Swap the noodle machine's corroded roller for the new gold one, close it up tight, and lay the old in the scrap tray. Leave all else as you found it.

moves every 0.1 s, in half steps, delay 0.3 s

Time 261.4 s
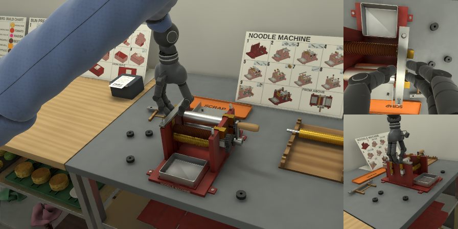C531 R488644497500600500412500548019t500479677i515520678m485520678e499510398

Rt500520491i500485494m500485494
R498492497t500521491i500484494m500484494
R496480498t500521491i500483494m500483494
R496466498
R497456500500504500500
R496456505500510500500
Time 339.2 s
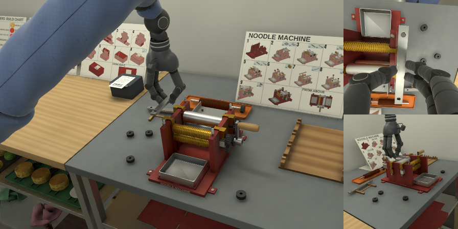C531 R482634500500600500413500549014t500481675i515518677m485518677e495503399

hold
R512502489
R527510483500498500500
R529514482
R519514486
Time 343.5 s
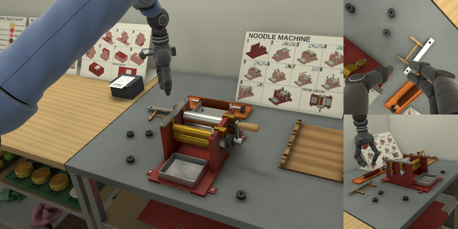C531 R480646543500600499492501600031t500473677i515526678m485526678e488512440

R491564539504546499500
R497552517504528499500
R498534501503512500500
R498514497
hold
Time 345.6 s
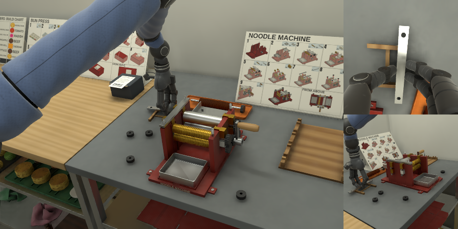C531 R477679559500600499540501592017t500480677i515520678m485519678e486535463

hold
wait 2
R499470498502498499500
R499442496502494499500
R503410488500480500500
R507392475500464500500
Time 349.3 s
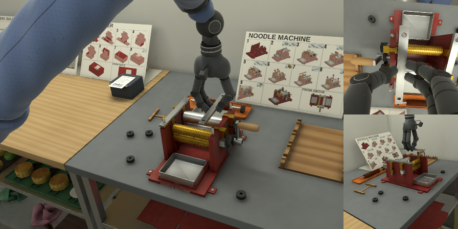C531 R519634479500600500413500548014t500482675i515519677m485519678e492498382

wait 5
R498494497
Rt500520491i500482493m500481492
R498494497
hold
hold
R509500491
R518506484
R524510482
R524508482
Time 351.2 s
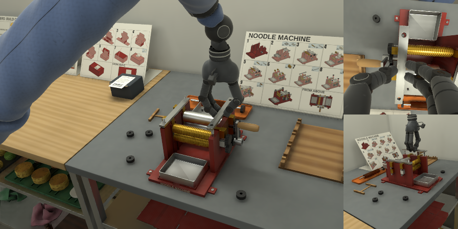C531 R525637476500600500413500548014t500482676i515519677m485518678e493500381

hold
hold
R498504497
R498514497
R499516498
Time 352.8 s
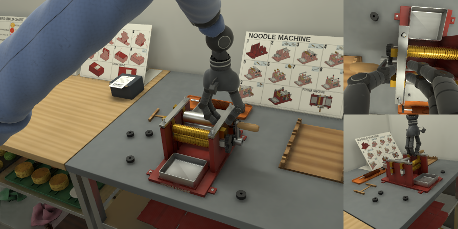C531 R525644476500600500413500548023t500477676i515523677m485523678e496503382

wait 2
R496472498
R493450500500496500500t500495500i500505500m500505500
R474440511500484500500t500494500i500506500m500506500e477468512
R447448526500468500500
R418464544500454500500
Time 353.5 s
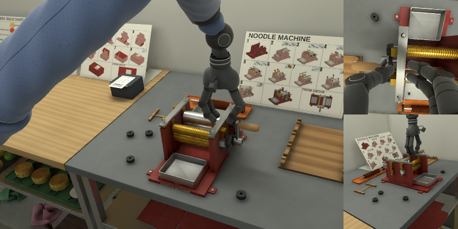C531 R525641476500600500412500548028t500474676i515524677m485525678e495503381

R398480556500446500500
R388492560500444500500
R387498562500444500500e484486563
R387504559501444502500e483490569
R387508559501444502500e484494573
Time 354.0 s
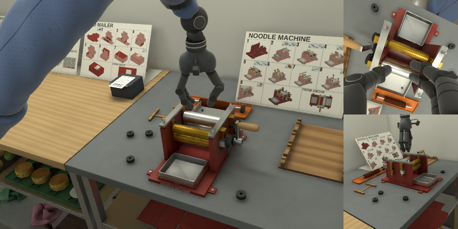C531 R506632486501600500401501514039t500468676i515530678m485530678e488494387

R387516559501442502500e489502577
R387522559501442502500e511530573
R390530559501444502500e513538577
R394536559502444503500e494524588
R396546555501444502500e480516598
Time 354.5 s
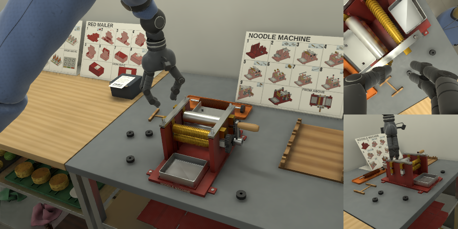C531 R480634501501600499406501467040t500468676i515530678m485530678e482489406

R399556551501444502500e500544596
R412568546501444502500e505556593
R431578537502448503500e494548591
R453580524504454502500
R474572511503464500500
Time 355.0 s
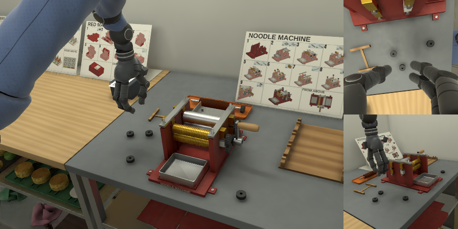C531 R449648518501600499439500421040t500468676i515530678m485530678e479496431

R490552503503478500500
R496534498
R498516497
hold
hold
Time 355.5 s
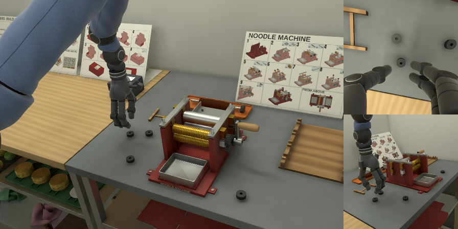C531 R441666523501600499467499406040t500468676i515530678m485530678e476504450

hold
R500514500t500502500i500499500m500499500
R502532499t500510497i500493498m500492498
R502542499t500503500i500498500m500497500
R500540500t500511497i500492498m500491498
R499532498t500501502i500497501m500498501
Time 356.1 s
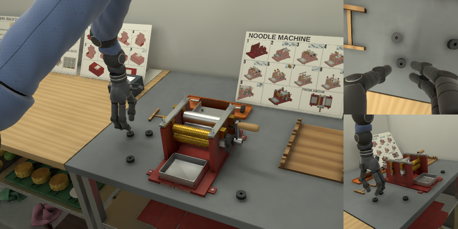C531 R440668523500600500467500405040t500468676i515530678m485530678e477507451

R499522498i500497501m500497501
R499508498t500500502i500499501m500498501
Rt500503501i500497501m500496501
Rt500504500i500496500m500496500
Rt500501500i500499500m500499500
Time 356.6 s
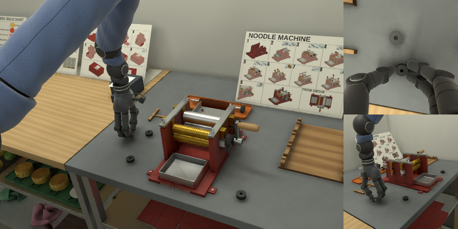C531 R441679524500600500467500405025t500476676i515524677m485523677e477513457

Rt500510496i500494498m500492497
Rt500518492i500489495m500486494
R499492498i500489496
R499472498500494500500t500514495m500487496
R502444496500486500500t500511496i500492498m500489497
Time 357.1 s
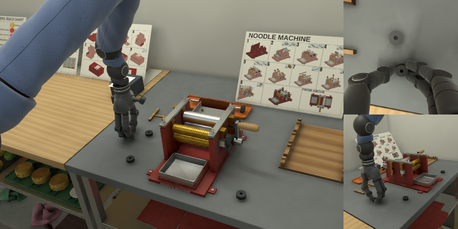C531 R441680524500600500467500405021t500478677i515521678m485522678e477513457

R514412492500472500500e520474442
R529392486500458500500t500512496m500488496e536478417
R551390478500450500500t500513495i500491497m500487495e561504400
R567398474499448498500t500515494i500490496m500486495e558506402
R583412468499448498500t500514495i500490497e541500409
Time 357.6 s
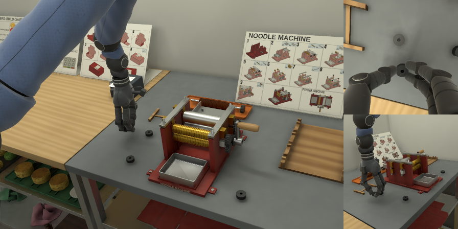C531 R442672523500600500474500403016t500480676i515519677m485520678e479508449

R592418466499446498500t500513495i500491497m500487496e527490414
R601428462499446498500m500488496e516484420
R607434460498446497500t500512495i500492497e503476429
R612442457498446497500t500512496m500489496e496472436
R616450456498446497500t500511496i500493498e490470445
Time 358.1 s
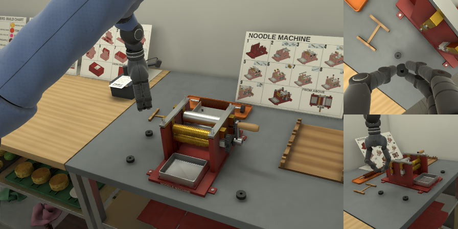C531 R462644516499600501525501403016t500480676i515519677m485520678e492507422

R619456456499446498500e486470453
R619462456499446498500e485474462
R619468454499446496500m500490497
R621476452499448496500t500510497
R619484454500448497500i500494498
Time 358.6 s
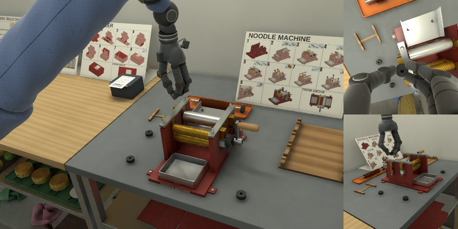C531 R491631506499600500568501426016t500480676i515519677m485520678e491499403

R612492457500450497500
R594508462500456497500t500509497m500491497
R571522471499466498500t500508497i500495498e498500528
R539530482499480498500t500507497i500496498m500492497e502504530
R513528493500492497500i500496499e508512521
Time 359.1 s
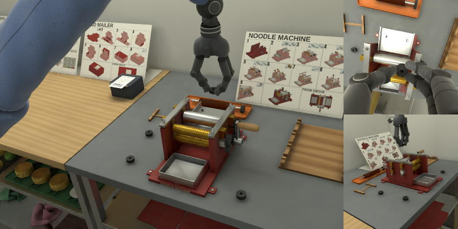C531 R523626494499600500594501466017t500480676i515519677m485520678e487494396

R498516497500498497500t500506498i500497499m500494498e511516509
R496504495
Rt500507498m500493498
hold
R497496500
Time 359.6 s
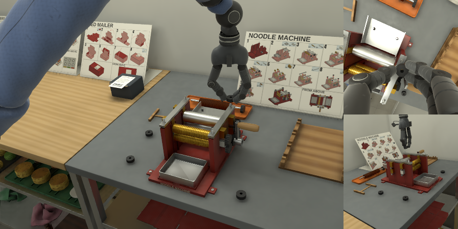C531 R533633491499600500599501483017t500480676i515519677m485520678e487494400

hold
hold
hold
R497502507500488500500t500506498i500497499m500494498
R499510516500478500500
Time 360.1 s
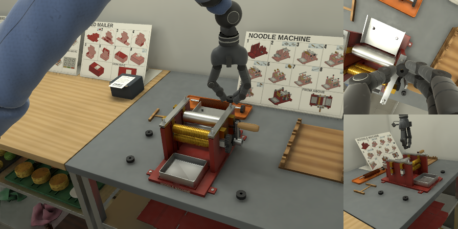C531 R533633491500600500599500483017t500480676i515519677m485520678e487494400

R499514516500480500500t500505498i500498499
R499514508502488499500
R498510501
R498508497
R498504497t500507497i500496499m500493497
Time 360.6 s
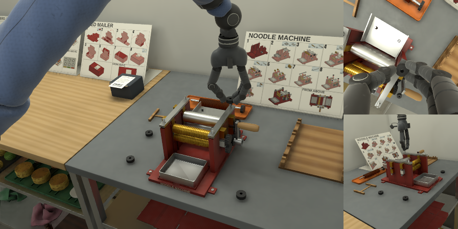C531 R533636494500600499600500495018t500479676i515519677m485520678e487494404

Rm500492497
Rt500508497
Rt500509497i500495499m500491497
Rt500510497i500494498m500490497
R496500498
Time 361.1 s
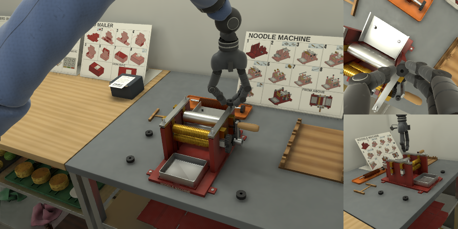C531 R533638494500600500600500496017t500480676i515519677m485520678e488496404

R496504498500506500500t500509497
R499504498500542500500
R500500500500582500500t500507497i500496499m500491497
R500498500500600500500t500508497
R499498498500604500500t500509497i500495499
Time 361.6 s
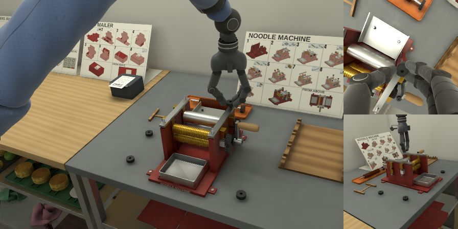C531 R533639494500600500600500494017t500480676i515519677m485520678e488496404

R499498498500604500500t500510497m500490497
R499498498501602502500t500511496i500494498
R499498498500602500500i500495498
R500498497500604500500t500509497m500491497
R499498498500604500500i500496499
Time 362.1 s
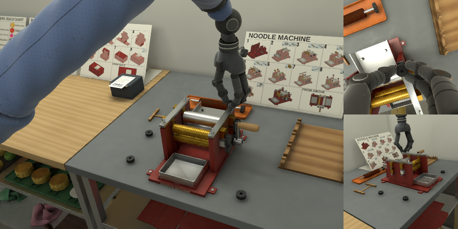C531 R534639494500600500561500421017t500480676i515519677m485520678e496506398

R500500497500604500500m500492497
R499498496498604501500t500508497
R498498497498604501500
R498500497500602500500
R499498496500604500500
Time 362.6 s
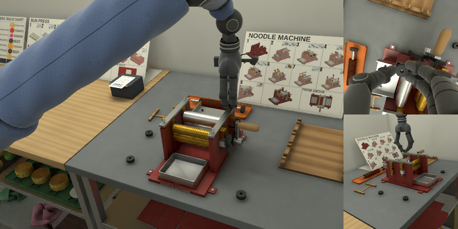C531 R535639494500600500462500408017t500480676i515519677m485520678e504517392

R498498494500604500500
R496498495500602500500
R496500495500602500500
R496498495500600500500t500510497
R495498496498594501500
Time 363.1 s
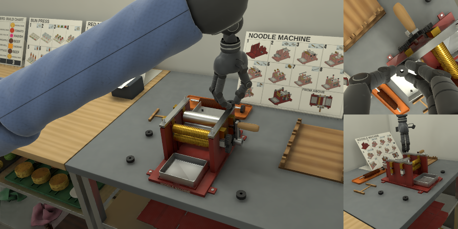C531 R535639493500600500405500468017t500479676i515518677m485520677e510528389

R496500495498588501500e506518508
R495500496500590500500e499498508
R495498496500594500500
R495498496500594500500e501502504
R495500496500590500500t500508497i500497499m500492498e497494507
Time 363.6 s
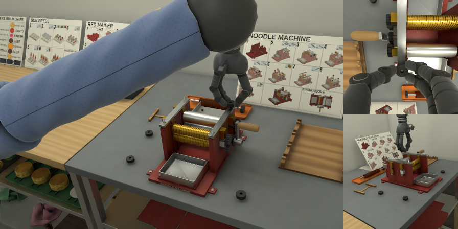C531 R535639493500600500416500554017t500480676i515518677m485520677e513536387

R495498496500588500500
R496498498501586502500m500493498e508522501
R496500498501586502500t500507497e499498506
R494498499500590500500e499496508
R494498499500594500500
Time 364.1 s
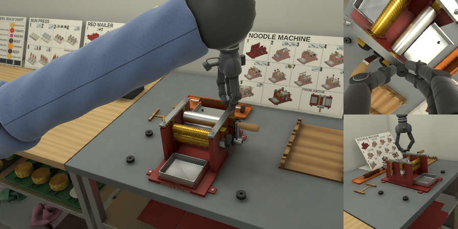C531 R534639493500600500492500600017t500480676i515519677m485520678e512535387

R496500498500594500500t500509497i500495499m500491497e504510505
R496498498500590500500m500490497e498496511
R494498499500580500500t500507498i500496499m500493498
R497498500500548500500t500502499i500499499m500498499e500502507
R498496497501512502500t500499500i500501500m500501500e491480509
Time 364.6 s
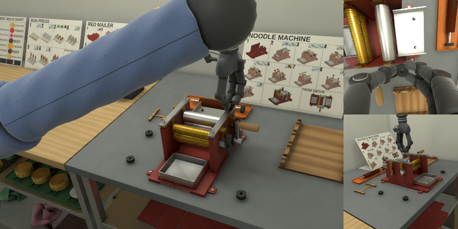C531 R534639493500600500562500578017t500480676i515519677m485520678e512535387

R498494497500482500500t500497500i500502500m500502500
R498494497500456500500t500496500i500503500m500503500
R499494496500430500500t500495500i500504500m500504500
R499494496502410499500t500495500i500506500m500506500
R498494497502400499500t500496500
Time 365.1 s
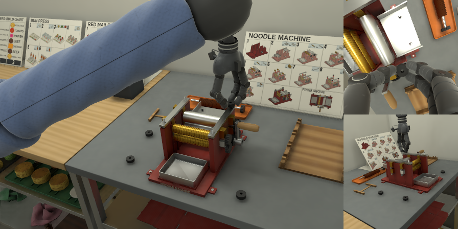C531 R533639493500600499581500558021t500478676i515521677m485522678e511531388

R498494497500400500500m500502500
R500494497500400500500
R503496498500400500500e483466517
R502496496500400500500
R500496497500400500500
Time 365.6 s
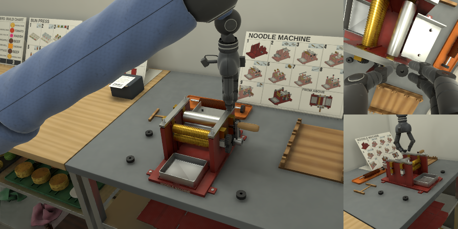C531 R533639493500600499511500599033t500472676i515527677m485528678e507523390

R499496498502400499500
R500494500502400499500e478466524
R500494500500400500500
R500494500500400500500
R499496498501400502500
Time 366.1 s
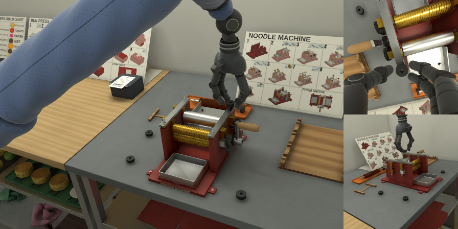C531 R534639493500600500427501568033t500472676i515527677m485528678e501513393

R499496498503400500500e472468530
R499496498502400499500
R497496500502400499500
R496494501502400499500
R499496498502400499500
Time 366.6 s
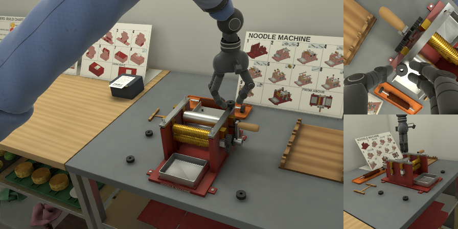C531 R535639493500600500402500483033t500472676i515527677m485528678e493502400

R497496500500400500500
R497496500500402500500
R496494501502402499500
R496494498503400500500e467478543
R495494496502400499500
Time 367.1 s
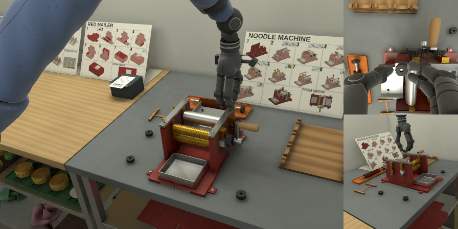C531 R534639494500600499455499411033t500472676i515527677m485528678e484492409

R495496496500400500500
R496498498500400500500
R498498497500400500500
R496496495502402499500
R495496496503400500500t500505500i500496500m500495500
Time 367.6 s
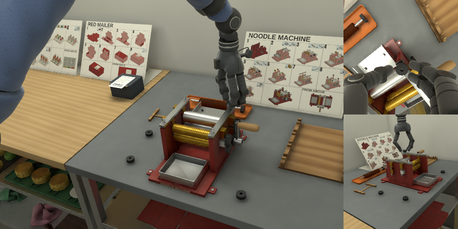C531 R534638494500600499535499406033t500472676i515527677m485528678e473484420

R496496495501400502500
R496498495500410500500
R498498497500446500500t500504500i500496500m500495500
R498498497e514512502
Ri500496500m500501500
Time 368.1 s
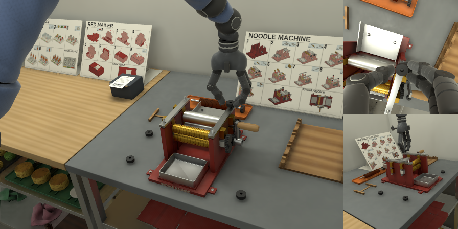C531 R533639494500600500596500472027t500475676i515525677m485524678e463481432

R498498497502500499500t500504499i500499500m500497499
Rt500512495i500493497m500490496
R497498500500500500500t500514494i500492497m500488496
Rt500514494i500490496m500488496
Ri500491497
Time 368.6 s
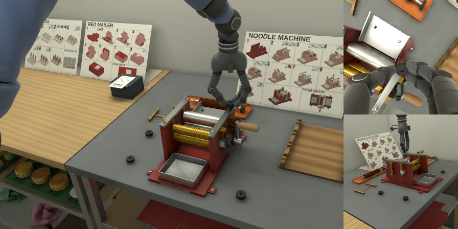C531 R533639494500600500600500496020t500479676i515521678m485522678e461480434

R499496498500510500500t500516493i500488496m500485495
R500496500500546500500t500515494i500490497m500487496
R500496500500582500500t500514495i500491497m500488496
R500496500502600499500i500491497m500488496
R500496500502604499500t500516493i500489496m500487495
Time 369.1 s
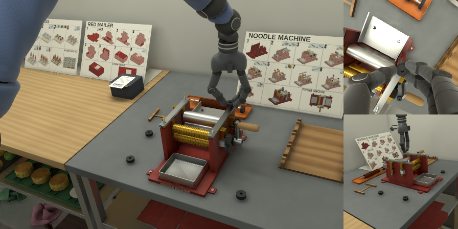C531 R533639494500600499599500489016t500480675i515519677m485520677e462481433

R500496500500604500500t500518492i500488496m500486495
R502498499500604500500m500485495
R502498499500604500500
R500498497500604500500
R500498497500602500500
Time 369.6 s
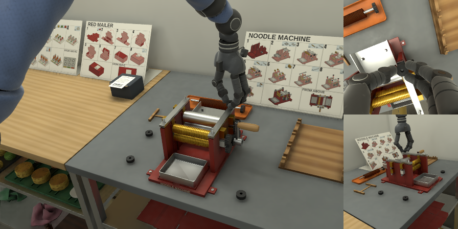C531 R534639494500600500552500415016t500480675i515519677m485520677e472484421

R499498496500602500500
R499498496500604500500t500517493i500489496m500486495
R499498496498604501500e541542478
R498498494498604501500
R498498494500604500500
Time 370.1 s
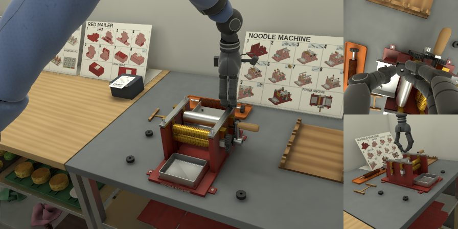C531 R534639494500600501460501408016t500480675i515519677m485519677e483492409

R498498494500602500500t500516494i500490497m500487496
R496498495498602501500e536546484
R496498495498604501500
R494498495500604500500t500515494i500491497m500488496
R494498495500604500500
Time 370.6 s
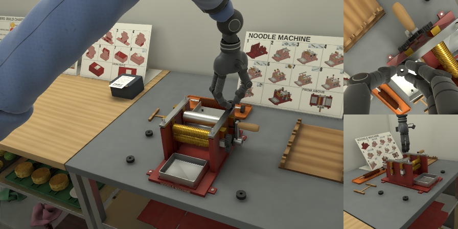C531 R535639494500600501402500479016t500480676i515519677m485520677e493502400

R494498495498602501500t500514495i500492497m500489496e530548491
R495500496498602501500e526546496
R493498497500604500500t500513495
R493498497500604500500
R493500497500602500500
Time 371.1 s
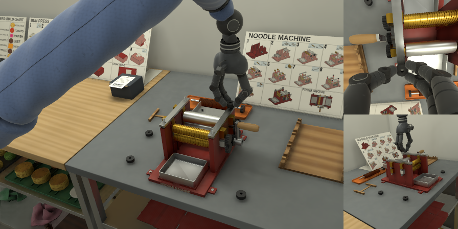C531 R535639493500600500426500568016t500480676i515519677m485520678e501513393

R494498499498604501500e523546498
R493498500500604503500
R493500500500600500500
R494498499500598500500e517540500
R496498501500598500500
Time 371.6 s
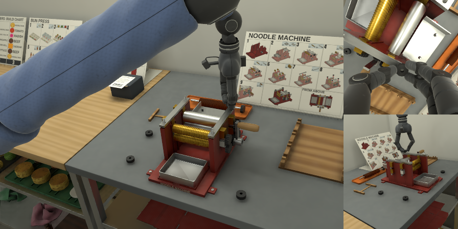C531 R534639493500600500504500600016t500480676i515519677m485520678e507524389

R496500501500594500500t500510496i500494498m500491497
R496498501500562500500t500504499i500498499m500497499e508520504
R497496500t500499500i500501500m500501500e496490508
R497494500500486500500t500498500i500502500m500502500e490476510
R497494500500462500500t500497500i500503500m500503500
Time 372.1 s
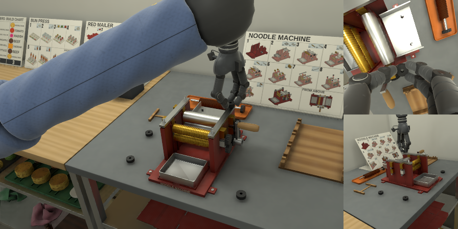C531 R533639493500600500584500554017t500480676i515519677m485520678e512533388

R498494497500436500500t500496500i500504500m500504500
R499494496502412499500t500495500i500505500m500505500
R499494496502402499500t500495500i500504501m500504500
R499494496500400500500m500502500
R500496497500400500500
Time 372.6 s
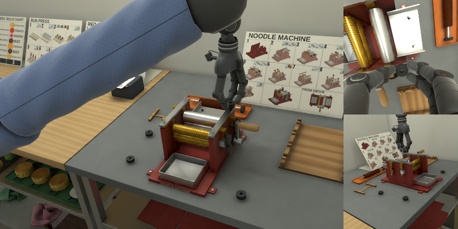C531 R533639493500600499564500577025t500476676i515523677m485524678e509528389

R500496497500400500500
R502496496500400500500e480466520
R500496497500400500500
R499494498500398500500
R500494497502400499500e478466524
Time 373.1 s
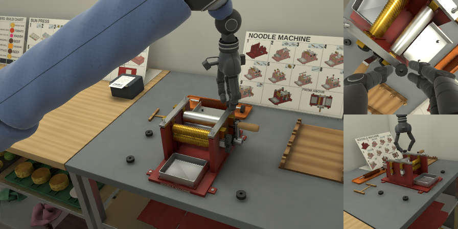C531 R534639493500600499478501598032t500472676i515527678m485527678e505519391

R500496497503400500500
R499496498501400502500
R500496500500400500500
R498496501502400499500e473468534
R497496500502400499500
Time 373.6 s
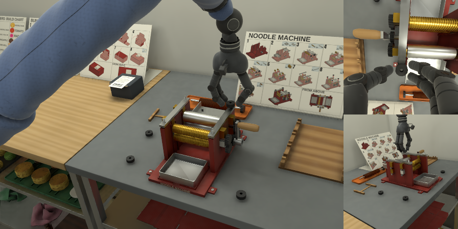C531 R534639493500600500409500541032t500472676i515527678m485527678e498508396

R497496500502400499500
R497496500502400499500
R499494498502400499500
R497494500500400500500e467474543
R497496500500400500500
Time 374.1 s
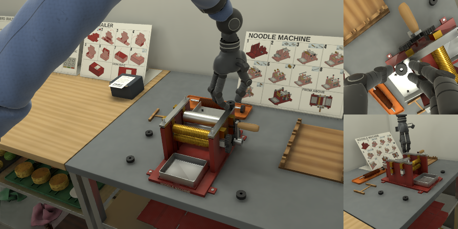C531 R534639494500600500408500460032t500472676i515527678m485527678e489497404

R496496501502400499500
R496496498502400499500
R496496498501400502500
R498496497500400500500e467486551
R496496498502400499500
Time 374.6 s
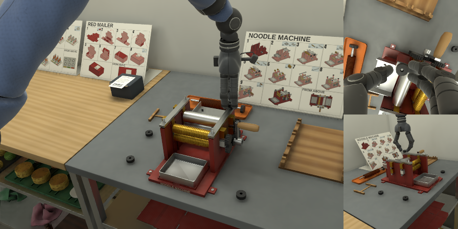C531 R534639494500600500486500401032t500472676i515527678m485527678e479489414

R493496497502402499500
R495496496500402500500
R496496495500400500500t500502500i500497500m500497500
R496498495501402502500t500504500i500495500m500495500
R496498495501406502500
